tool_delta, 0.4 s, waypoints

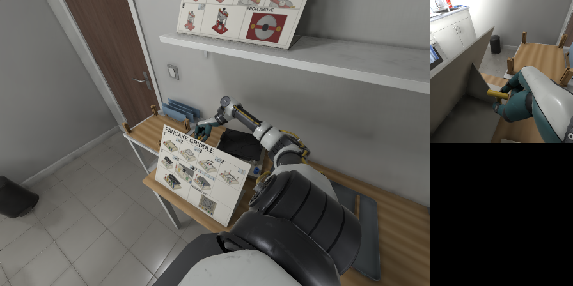R -77 536 525, -32 75 -58, -89 -2 46, 0, tips 16 36 124, 16 56 125, 6 45 66, -10 42 58, -21 41 53. Base. Head -49 46. Camera 1556, 0 72 69, 100 0 0

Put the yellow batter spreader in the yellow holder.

R474407480504500495500t501506498i501495498m500500500r500500500l500500500 B500500500
